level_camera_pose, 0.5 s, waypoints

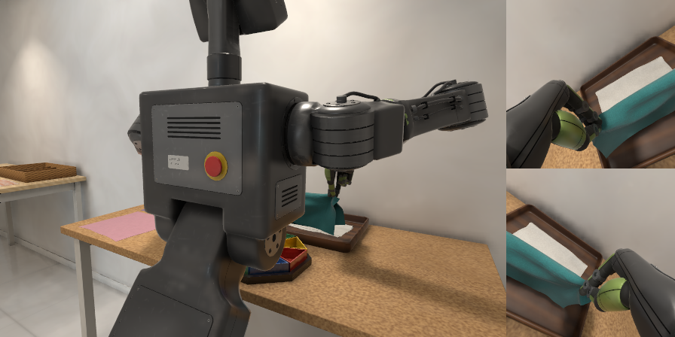R 256 219 945, -1 100 9, 51 -7 86, 0, tips 13 51 120, 22 43 123, 6 58 125, -10 43 56, -22 42 51. L 95 219 1054, 9 100 2, -53 7 -85, 0, tips 17 -37 123, 22 -44 124, 6 -46 125, -10 -43 56, -22 -41 51. Base. Camera 386, 0 14 99, 100 -1 0
R564555486499600509551493586000t500500500i500500500m500500500r500500500l500500500 L524555514509600502447507415000t500500500i500500500m500500500r500500500l500500500 B500500500

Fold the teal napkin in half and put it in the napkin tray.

R565563489499600510551492585000t506523486i496488493m500485492 L526562517t503469485i495513492m498516489l501501501
